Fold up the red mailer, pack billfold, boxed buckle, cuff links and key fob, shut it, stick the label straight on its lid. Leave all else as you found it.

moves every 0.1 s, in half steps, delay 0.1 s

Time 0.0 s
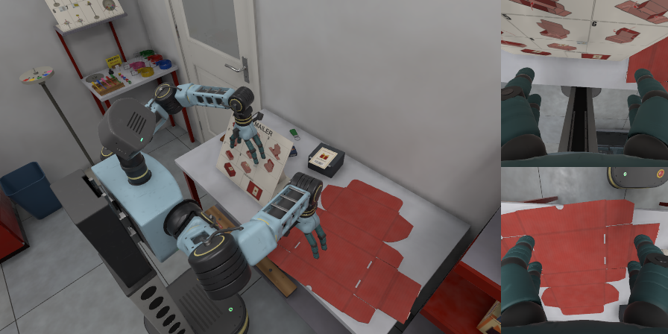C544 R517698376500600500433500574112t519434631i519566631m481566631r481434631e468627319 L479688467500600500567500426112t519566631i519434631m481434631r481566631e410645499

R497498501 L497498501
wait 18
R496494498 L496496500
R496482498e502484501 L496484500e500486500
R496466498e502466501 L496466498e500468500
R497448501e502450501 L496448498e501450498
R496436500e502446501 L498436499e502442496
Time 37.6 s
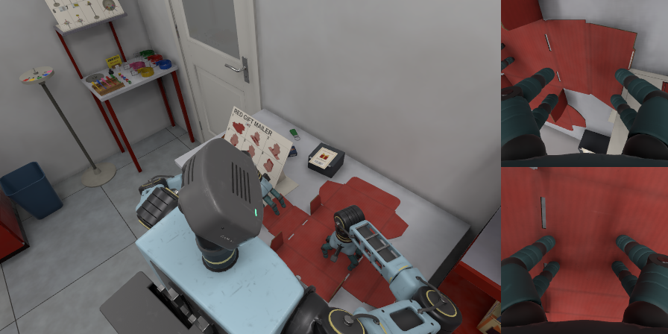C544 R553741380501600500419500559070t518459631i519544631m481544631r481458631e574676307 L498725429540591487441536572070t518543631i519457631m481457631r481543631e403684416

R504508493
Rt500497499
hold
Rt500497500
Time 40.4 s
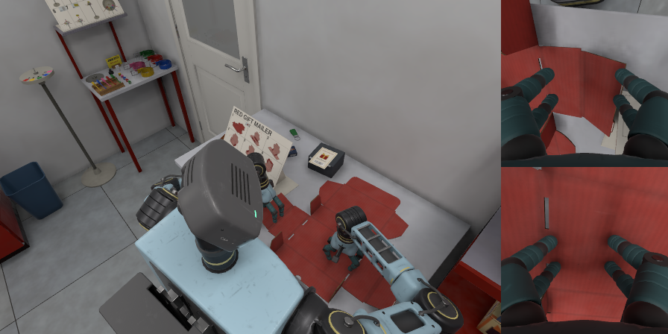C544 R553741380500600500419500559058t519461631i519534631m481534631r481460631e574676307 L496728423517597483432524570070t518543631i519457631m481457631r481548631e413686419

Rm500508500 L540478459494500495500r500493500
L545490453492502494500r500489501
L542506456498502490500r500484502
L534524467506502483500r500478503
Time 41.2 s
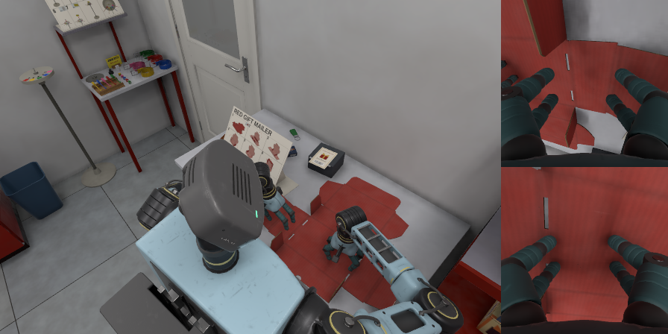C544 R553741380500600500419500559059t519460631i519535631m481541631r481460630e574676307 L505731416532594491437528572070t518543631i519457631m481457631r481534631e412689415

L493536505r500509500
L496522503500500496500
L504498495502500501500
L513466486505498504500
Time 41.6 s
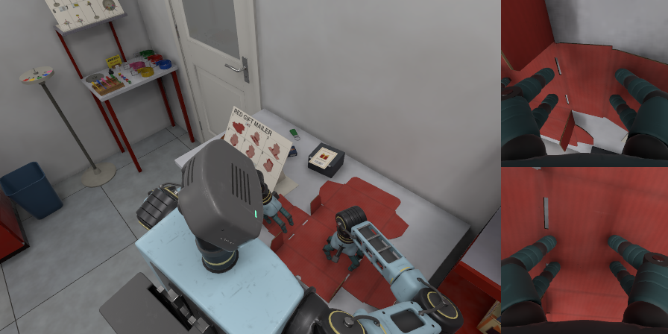C544 R553741380500600500419500559059t519460631i519535631m481541631r481460630e574676307 L504735417535593492438529573070t518543631i519457631m481457631r481542631e409690414

L526446475509498509500
L534438467512496512500
L543442458514496513500
L547450454514496513500
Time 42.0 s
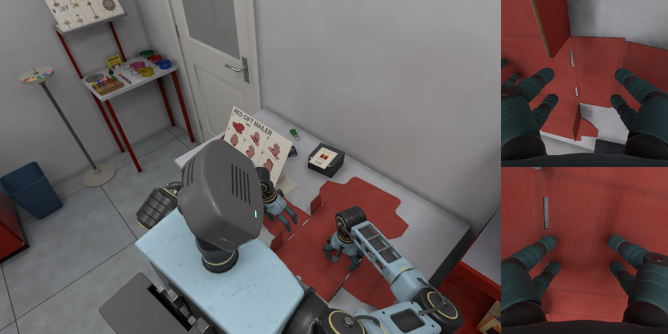C544 R553741380500600500419500559059t519460631i519535631m481541631r481460630e574676307 L508726412530595498436521573070t518543631i519457631m481457631r481543631e418691415

L552460448514496513500
L556470445515496514500
L558480441514496513500
L558490439514496513500
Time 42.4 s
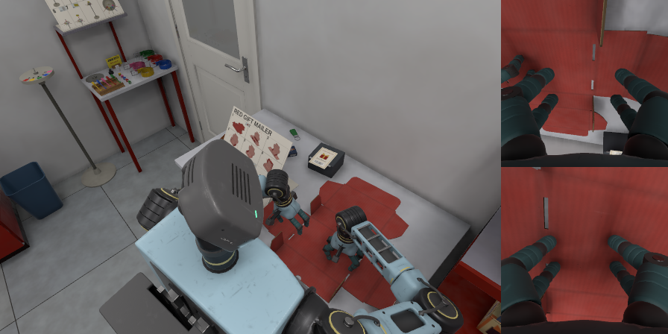C544 R553741380500600500419500559059t519460631i519535631m481541631r481460630e574676307 L517720404522597507432510573070t518543631i519457631m481457631r481543631e435692415

L549496450511496510500e581494488
L530500470
L496496503497500496500e492486516
L461492539486504487500e425486530
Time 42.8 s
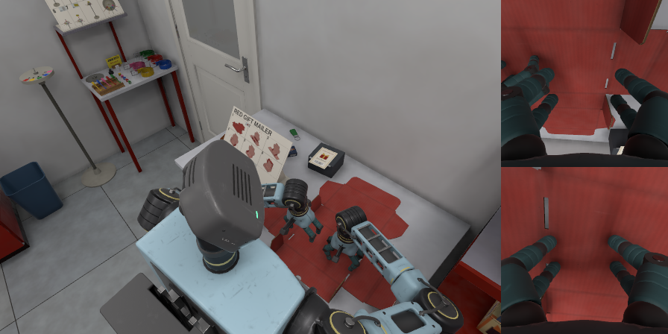C544 R553741380500600500419500559059t519460631i519535631m481541631r481460630e574676307 L523720398518598512431504572070t518543631i519457631m481457631r481543631e445691413

L433490565477508478500
L419498580472508475500
L418494582476508477500
L421482580480506481500
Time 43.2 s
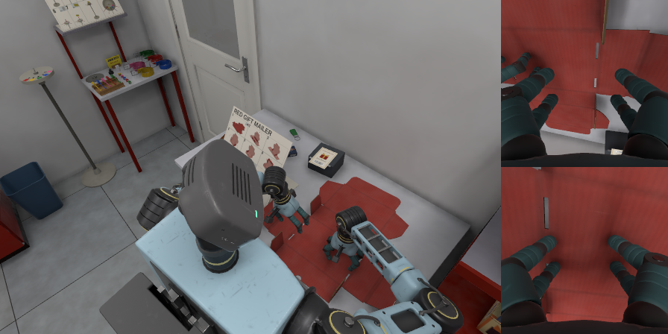C544 R553741380500600500419500559059t519460631i519535631m481541631r481460630e574676307 L511719409531595497436523573070t518543631i519457631m481457631r481543631e422688418

L434452566488504488500
L454420549
L473416527
L489440513
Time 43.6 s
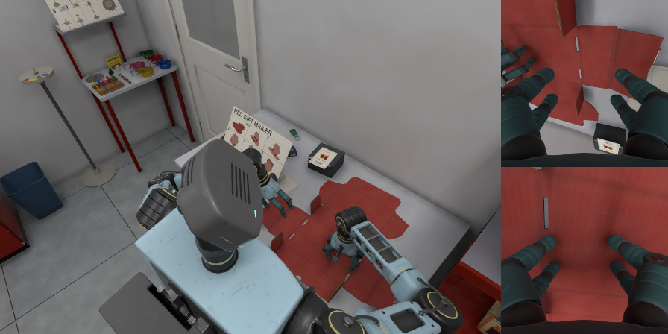C544 R553741380500600500419500559059t519460631i519535631m481541631r481460630e574676307 L502708418536593492439530573070t518543631i519457631m481457631r481543631e410681421

hold
hold
hold
hold
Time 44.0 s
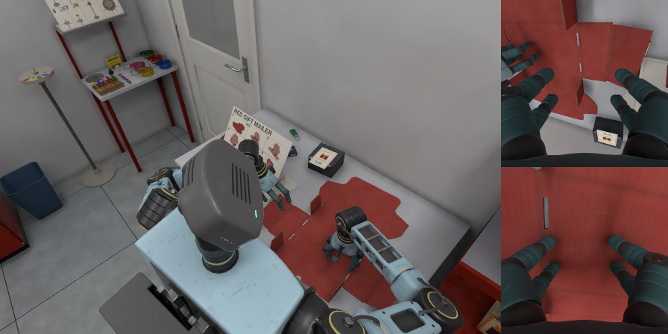C544 R553741380500600500419500559059t519460631i519535631m481541631r481460630e574676307 L502705419536593492438530573070t518543631i519457631m481457631r481543631e411680422

hold
hold
L500502500
hold
hold
L502500501
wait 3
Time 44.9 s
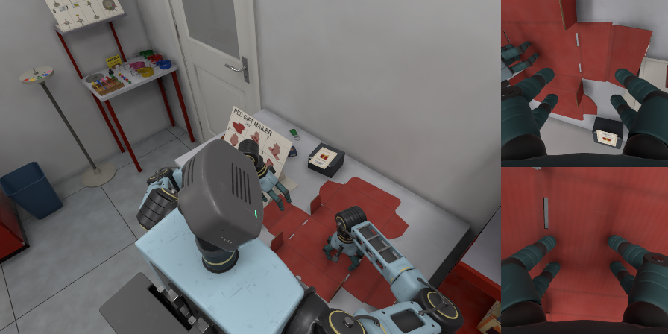C544 R553741380500600500419500559059t519460631i519535631m481541631r481460630e574676307 L502705419536593492439530573070t518543631i519457631m481457631r481543631e411680422

L484528514496500509500
L467556531492500521500
L454580544490498529500
L451586545491498531500
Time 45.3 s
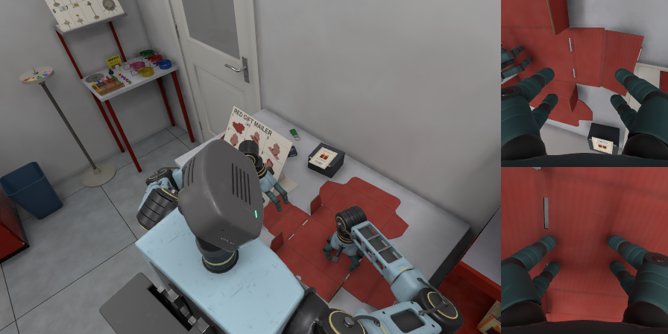C544 R553741380500600500419500559059t519460631i519535631m481541631r481460630e574676307 L497712423527595488436527572070t518543631i519457631m481457631r481543631e409680422

L459586538494498526500
L472582526495500520500
L487574514
L497562501
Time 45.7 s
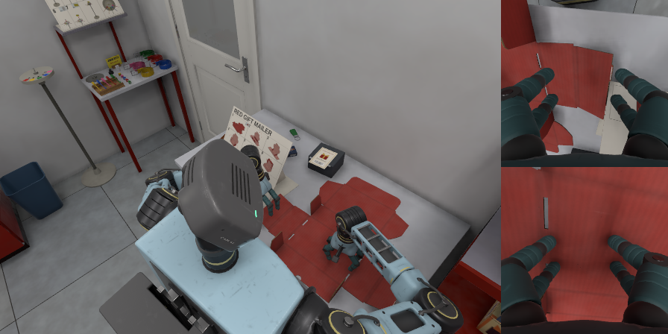C544 R553741380500600500419500559059t519460631i519535631m481541631r481460630e574676307 L491726428515598485433522571070t518543631i519457631m481457631r481543631e409681421

L505548494
L511536487
L514526485
L518518482
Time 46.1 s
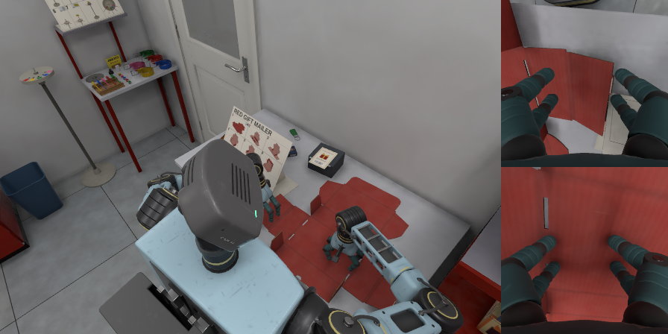C544 R553741380500600500419500559059t519460631i519535631m481541631r481460630e574676307 L493733427515598485433521571070t518543631i519457631m481457631r481543631e410684419

L513510486
L509502491
L509492491
L510480489496500498500r500495501
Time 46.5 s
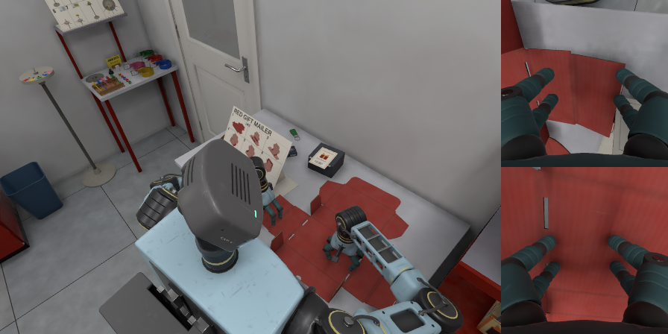C544 R553741380500600500419500559059t519460631i519534631m481541631r481459630e574676307 L494734426515598485432521571071t518544631i519457631m481457631r481547631e411685419

L514474485i500501500m500501500r500496501
L518470482495500496500t500494500i500508500m500508500r500490501
L523472476495500496500t500493500i500510500m500510500r500487501
L527472471494500495500
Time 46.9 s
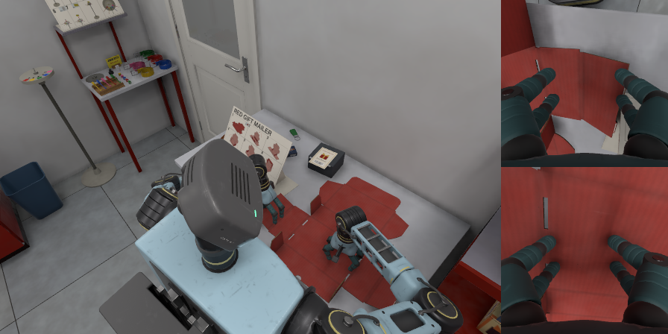C544 R553741380500600500419500559059t519460631i519534630m481541631r481459630e574676307 L496729423516597484432522570062t518540631i519462631m481462631r481551631e413684420

L535478464492500494500t500503500i500494500m500494500r500490500
L541484458492500494500i500492500m500492500r500487501
L545492453493502492500r500482501
L543500452493502492500r500474503
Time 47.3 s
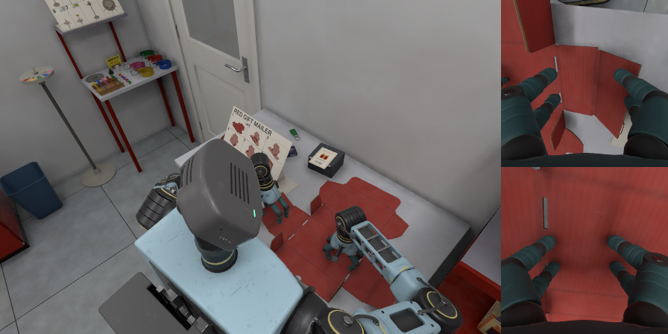C544 R553741380500600500419500559059t519459631i519534630m481541631r481459631e574676307 L501725418518597483432525569068t518542631i519459631m481459631r481565627e417686420

L534506463r500466504
Lr500457505
L515512483r500449505
Lr500444503
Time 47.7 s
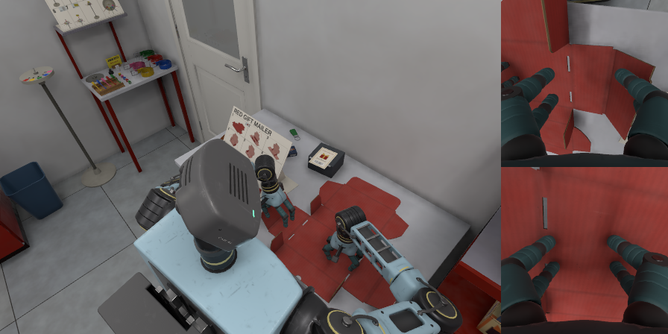C544 R552741380500600500419500559059t519459631i519534630m481541631r481459631e574676307 L504724415518597484432524569069t518543631i519458631m481458631r481571624e420687419

Lr500439501
Lr500435499
Lr500433497
L511520486486504493500
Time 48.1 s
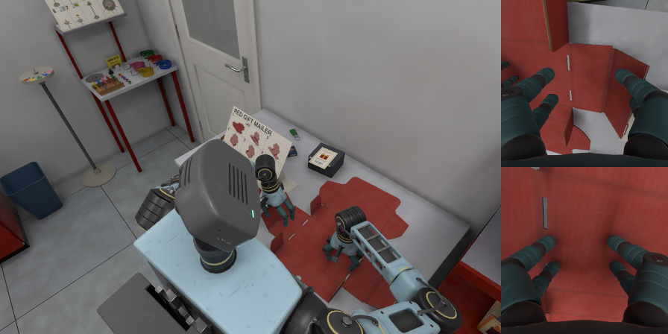C544 R552741380500600500419500559059t519459631i519534630m481541631r481459631e574676307 L504723416518597486431522569069t518543631i519458631m481457631r481562626e421686420

hold
hold
Lr500467496
Lr500517505
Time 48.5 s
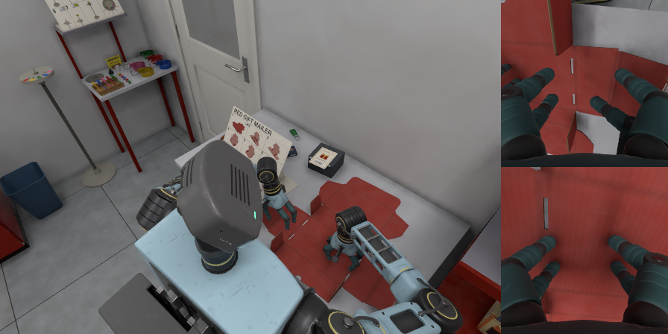C544 R553741380500600500419500559059t519460631i519535631m481542631r481460630e574676307 L506726414519596481433526569069t518543631i519457631m481457631r481507624e421688419

Lr500533507
Lr500532505
hold
L503498499497500501500r500509500
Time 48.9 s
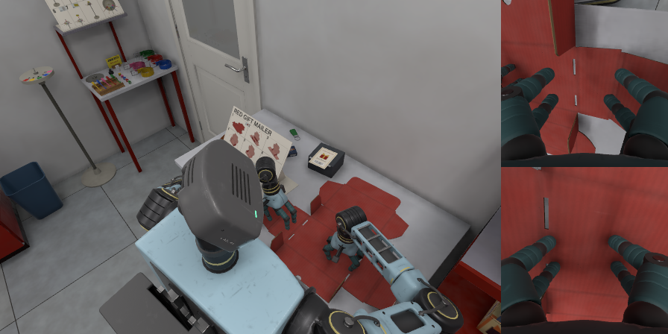C544 R553741380500600500419500559059t519460631i519535631m481542631r481459630e574676307 L505726414520596479434529569069t518543631i519457631m481457631r481539631e420688419

L504494502492500507500r500504500
L505488503486500515500
L506486505481500520500
L507486504481500520500
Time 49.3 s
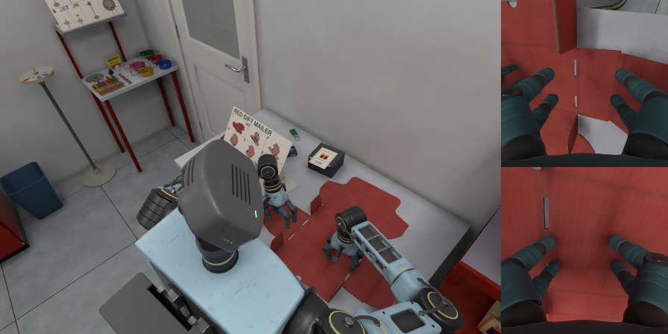C544 R553741380500600500419500559059t519459631i519535631m481542631r481459630e574676307 L506725414514595473432529567069t518543631i519457631m481457631r481542631e424687419

L504490502487500514500
L503494499
L504496495496500505500
L509494495495500506500e518490509
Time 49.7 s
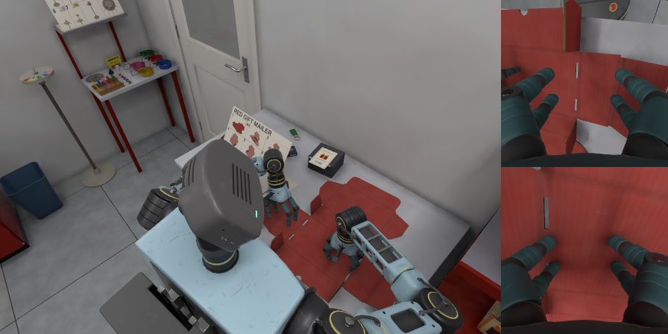C544 R553741380500600500419500559059t519459631i519535631m481542631r481459630e574676307 L506723414508594467430529565069t518543631i519457631m481457631r481543631e428687420

L512492493492500507500e523486511
L512492495492500507500e522484513
L507494495495500506500
L504496497
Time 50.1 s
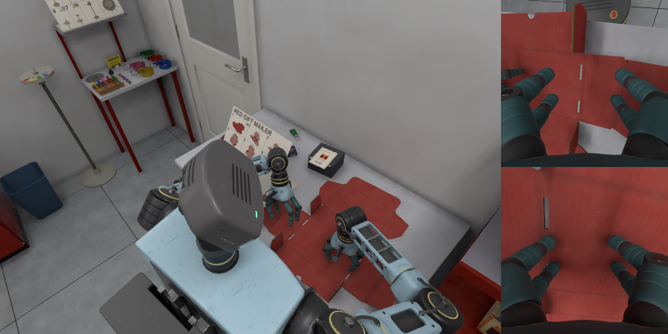C544 R553741380500600500419500559059t519459631i519535631m481542631r481459630e574676307 L508722413504593463429529564069t518543631i519457631m481457631r481543631e431685422

hold
hold
L480500519509500486500
L460502536518500473500
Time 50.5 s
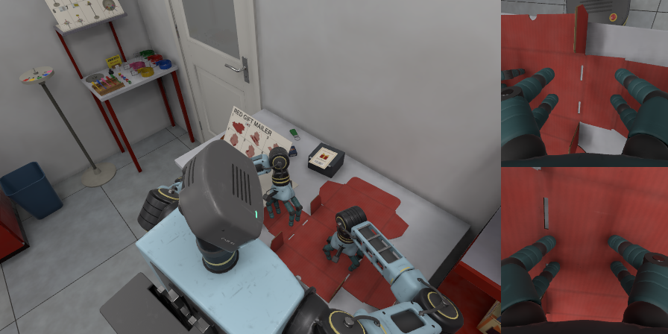C544 R553741380500600500419500559059t519459631i519535631m481542631r481459630e574676307 L508722413505593464429529564069t518543631i519457631m481457631r481543631e431684422

L443502552525500463500
L437502556526500459500
L439504557526500459500
L441510553526500461500
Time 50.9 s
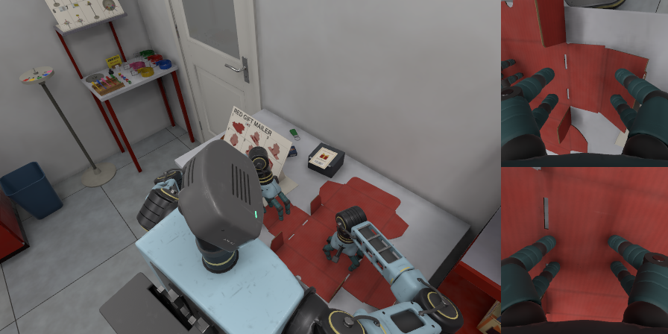C544 R553741380500600500419500559059t519459631i519535631m481542631r481459630e574676307 L498722423526594478436534569070t518543631i519457631m481457631r481543631e409681421

L457528539519500469500
L476550522514500480500
L500562500507500490500
L514562485
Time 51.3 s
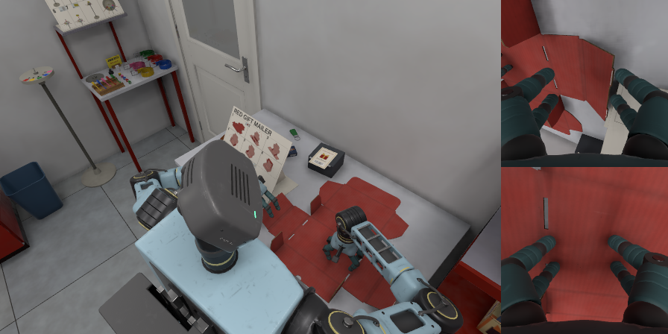C544 R553741380500600500419500559059t519459631i519535631m481542631r481459630e574676307 L493729428540591486441537572070t518543631i519457631m481457631r481543631e397677418

L528552469
L536540462
L537520460502500501500
L535502464503498504500
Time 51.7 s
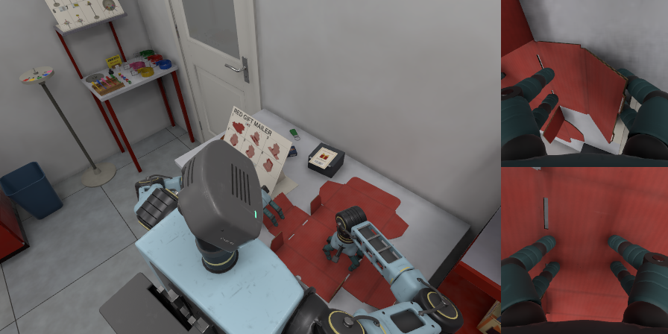C544 R553741380500600500419500559059t519459631i519535631m481542631r481459630e574676307 L498736423540591487441536572070t518543631i519457631m481457631r481543631e401683416

L533494465506498505500
L532494467509498509500
L523498476
L516496486506498505500
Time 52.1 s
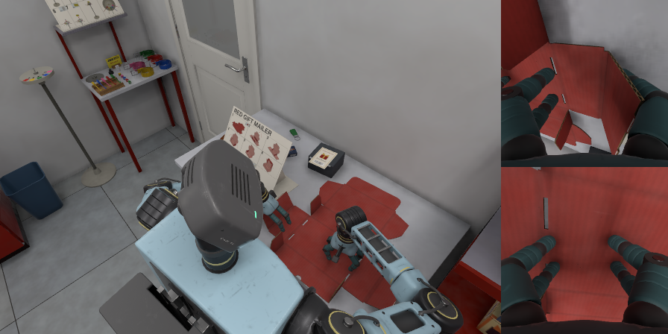C544 R553741380500600500419500559059t519459631i519535631m481542631r481459630e574676307 L503735418536593491439531573070t518543631i519457631m481457631r481545631e407686416

L516476486506498505500r500497500
L521454479508498506500r500496500
L531440468511498510500r500495500
L539438461512496512500r500495500
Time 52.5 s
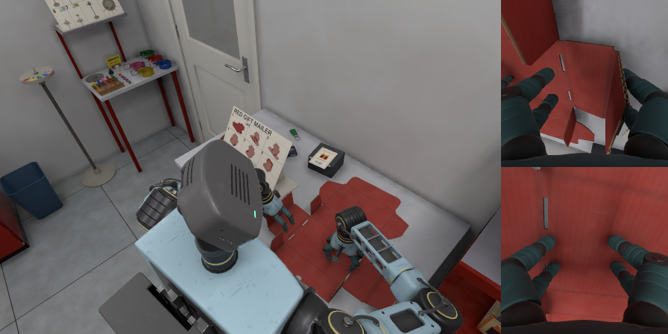C544 R553741380500600500419500559059t519459631i519535630m481542631r481459630e574676307 L505730415533594496437525573072t519545631i519457631m481457631r481546631e412687417

L547444454514496513500t500497500r500494500
L552454448514496513500t500496500
L557466443514496513500t500495500
L560476440514496513500t500494501
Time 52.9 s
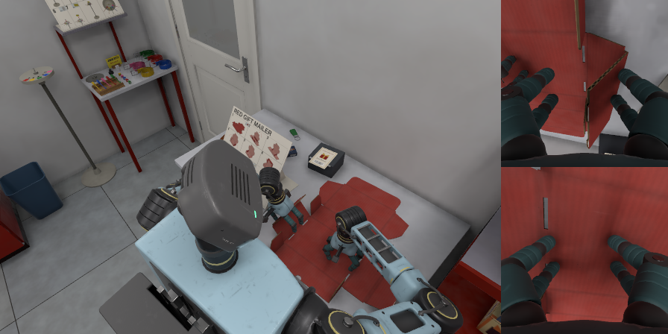C544 R553741380500600500419500559059t519459631i519535630m481542631r481459630e574676307 L513721407525597504433514573072t518546631i519457631m481457631r481541631e427690418

L561488439514496513500r500499501
L558496441512496512500t500494501r500502501
L543502457r500503500
L519502480502500501500
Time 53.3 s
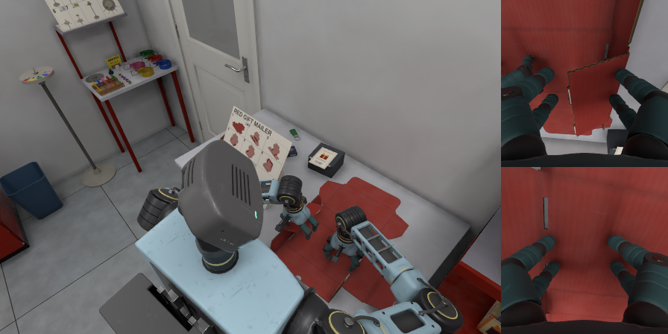C544 R553741380500600500419500559059t519459631i519535630m481542631r481459630e574676307 L522720398517598512431503572068t518541631i519457631m481457631r481542632e444691415

L479496521491502491500
L445490553481506480500
L422496578473508473500t501500500
L413502587473508473500
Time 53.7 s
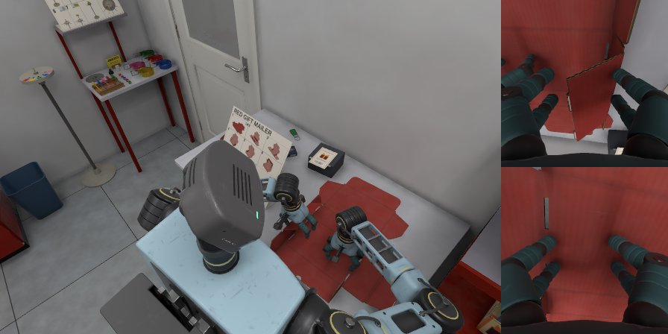C544 R553741380500600500419500559059t519460631i519535631m481542631r481460630e574676307 L516719404526597503434515573066t519540632i519457631m481457631r481543631e432690417

L414494585477508478500t500502499
R502508496 L420476581484506483500
R502470496 L437440565489504490500t500502500
R503426495 L461416543495502497500t500502500
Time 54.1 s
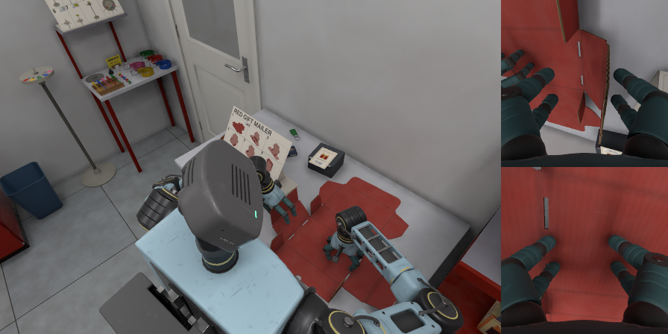C544 R553741380500600500419500559063t519458631i519538631m481542631r481459631e574676307 L503715417536593491439531573068t519542631i519457631m481457631r481543631e410683419

R515390483501502498500t500499500i500505500m500501500r500498500 L513424506503506512500
R529386463499504497500 L561452470509510527500
R556420436495510496500 L601478444514514540500e690494526
R579458416494514495500 L617488434515516543500e699462521
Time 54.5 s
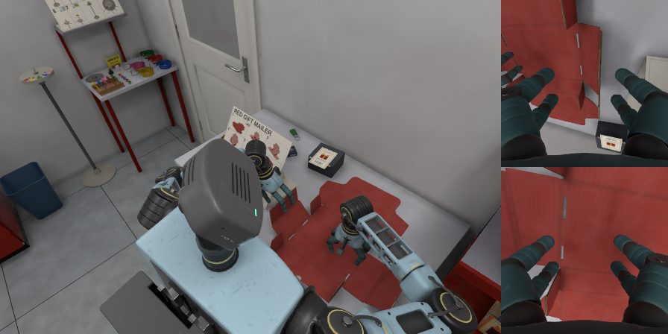C544 R557724375502600500420501561069t519458631i519542631m481543631r481458631e579669302 L509706416525596492440522577070t519543631i519457631m481457631r481543631e425682424

R593490401492516494500i500501500 L614500435516516541500e683434513
R594502394492516494500 L600516440516514537500e657424501
R592508394492516494500 L575544452512510526500e612444490
R587514400493516492500 L551572465e569480482
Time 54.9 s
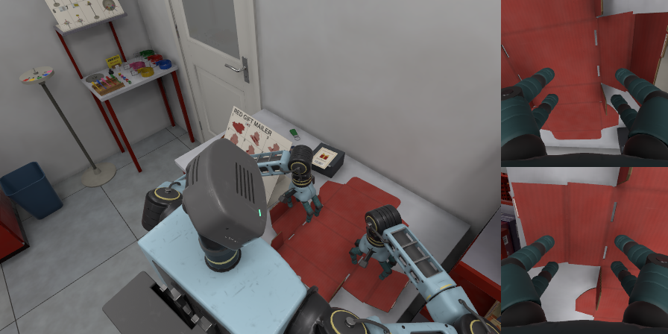C544 R573723359505600496426506567069t519458631i519543631m481543631r481457631e582665286 L527708406502600499444502583070t519543631i519457631m481457631r481543631e453671425

R566536423494512495500 L530592475503502504500
R542556451495508496500 L519600480
R520550477 L515604483
L513604482
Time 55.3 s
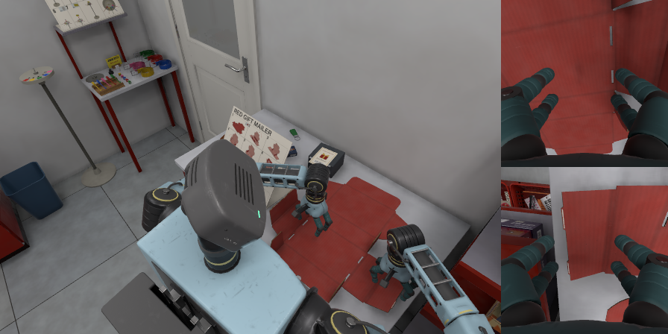C544 R582730349507600493431510571069t519458631i519543631m481543631r481457631e581664277 L531724403499600500444499583070t519543631i519457631m481457631r481543631e458674421

L513600482e510544467
L511590483e507542468
L503576488
L501558494
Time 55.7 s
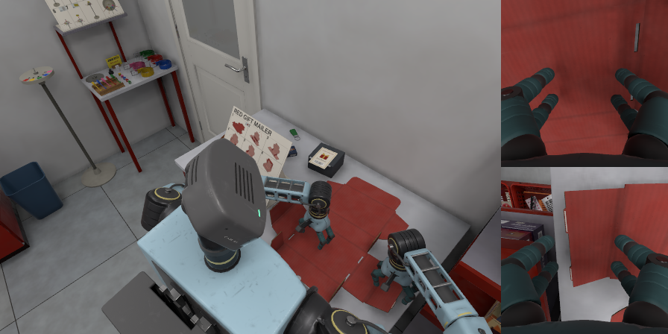C544 R583732348507599493431510572069t519458631i519543631m481543631r481457631e581664277 L534739400499600500444499583070t519543631i519457631m481457631r481543631e459680416

L498536499
hold
L496518500i500499500m500499500
hold
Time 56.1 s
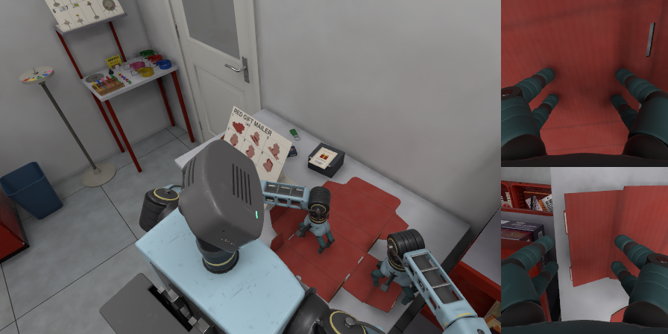C544 R582731348507599493431510571069t519458631i519543631m481543631r481457631e581664277 L534742400501600500445500583069t519543631i519458631m481458631r481543631e459681415

Lm500498500
Li500498501
Lr500499501
Lt499499501
R501500503
Li500498501m500498501
Li500497501
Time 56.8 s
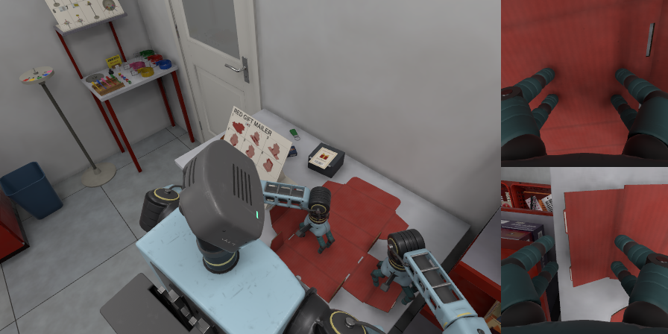C544 R583732348507599493431510571069t519458631i519543631m481543631r481457631e581664277 L534741400500600500444500583069t519543631i519458631m481457631r481543631e460681415

R499500502
Lm500498500
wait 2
R499514502 Lm500498500
R496528503 Li500497500
R496540505
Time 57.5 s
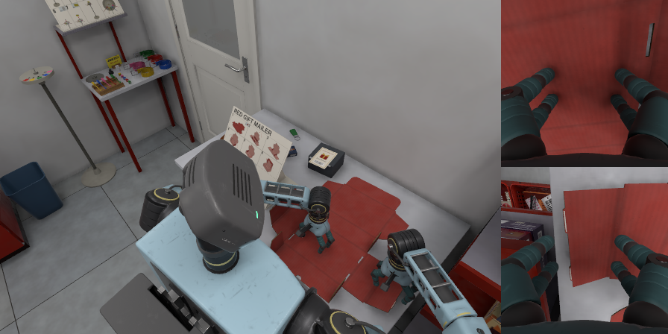C544 R583733348507599493431510572069t519458631i519543631m481543631r481457631e581665278 L534741400500600500444500583069t519543631i519458631m481457631r481543631e459681415

R496542505
R491532509 Li500496500m500498500
R487516514
R483496516
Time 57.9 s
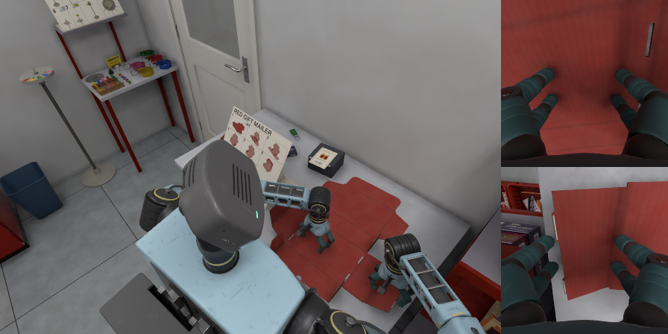C544 R582739349507599492431510571069t519458631i519543631m481543631r481457631e580668280 L534741400500600500444500583069t519543631i519458631m481457631r481543631e459681415

R483484516
R482476518 Lt500501500r500500499
R481474520
R477474524r500501501e505494522
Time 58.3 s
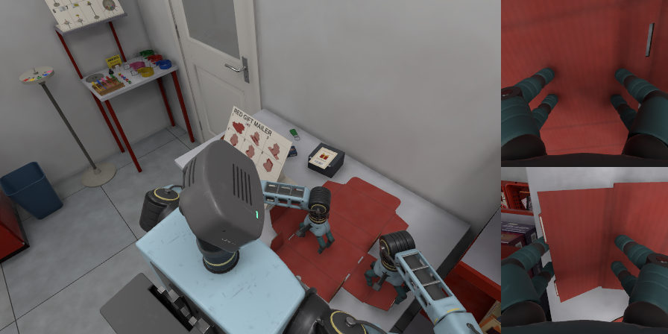C544 R579737352507599493431510572070t519456631i519543631m481543631r481456631e581668282 L534741400500600500444500583069t519543631i519458631m481457631r481543631e459681415

R473476529t500501501
R468480533 Lm500497500
R465484536 Li500495501r500500501
R461490539r500502500
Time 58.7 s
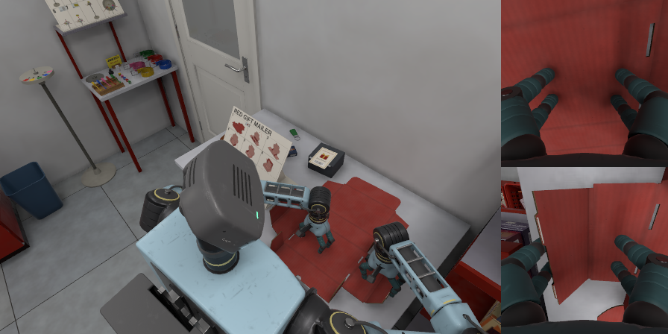C544 R575733356507599493431510571071t519456631i519543631m481543631r481456631e581668287 L534742400500600500444500583069t519543631i519458631m481457631r481543630e459681415

R461496539t500502500r500503500
R471502528
R483502516t500503500 Lm500501500
Rr500503500 Li500494501m500502500
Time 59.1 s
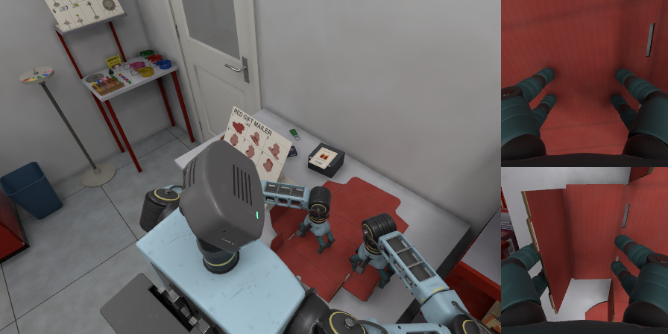C544 R569732362507599492431510572071t519456631i519543631m481543631r481456631e580669292 L534741400500600500444500583069t519543631i519458631m481455631r481543631e459681415

hold
hold
R498500490518498504500 Lt500500501i500494500
R496498480534496508500r500503500
